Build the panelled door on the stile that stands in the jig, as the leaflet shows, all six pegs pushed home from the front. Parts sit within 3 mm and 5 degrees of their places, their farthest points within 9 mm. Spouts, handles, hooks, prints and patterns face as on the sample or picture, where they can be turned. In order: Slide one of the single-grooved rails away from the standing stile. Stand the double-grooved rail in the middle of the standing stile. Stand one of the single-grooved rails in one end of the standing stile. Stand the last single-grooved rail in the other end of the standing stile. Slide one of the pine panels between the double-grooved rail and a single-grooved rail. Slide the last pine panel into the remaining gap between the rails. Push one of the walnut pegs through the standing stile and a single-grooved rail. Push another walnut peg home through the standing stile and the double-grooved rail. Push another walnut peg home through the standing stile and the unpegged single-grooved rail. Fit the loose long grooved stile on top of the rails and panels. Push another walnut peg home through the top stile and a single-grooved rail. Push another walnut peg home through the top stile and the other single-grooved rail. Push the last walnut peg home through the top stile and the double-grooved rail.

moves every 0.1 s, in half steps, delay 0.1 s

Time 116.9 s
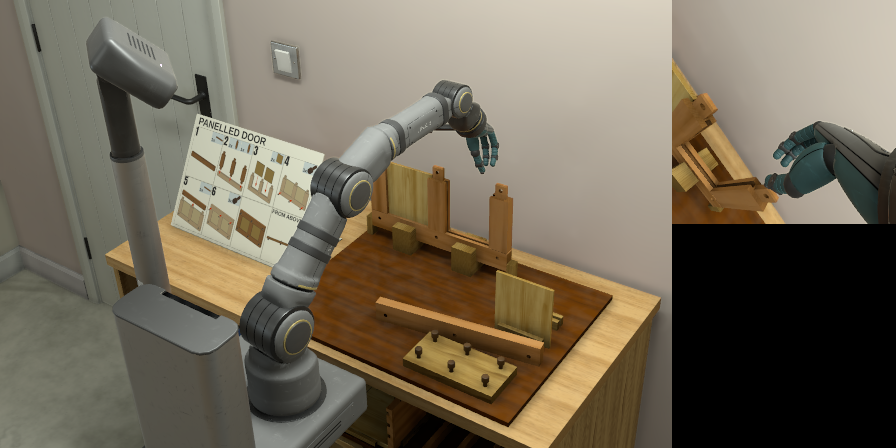C532 R564748683517598487555501583020t513523605i520555605m505556605e490712610

R529554479494510490500
R510554492
R502540498
R500524500
R500508500
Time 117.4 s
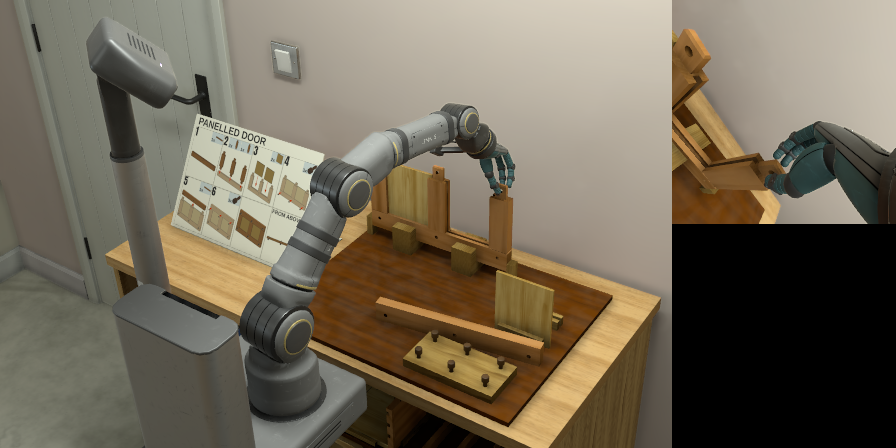C532 R570758679522596483560500580020t513523605i520555605m505556605e490712610

hold
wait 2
Rt500505500i500497500m500497500
Rt500507500i500495500m500495500
Rt500507500i500495500m500495500
Rt500507500i500494500m500494500
